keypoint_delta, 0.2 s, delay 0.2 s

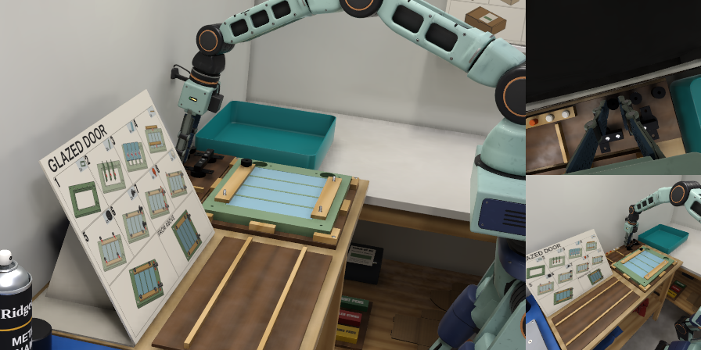R -125 662 1832, -22 98 5, 22 0 98, 24. Base. Camera 1534, 3 35 93, 100 -9 0

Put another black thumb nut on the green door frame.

R510457484506500499493500487
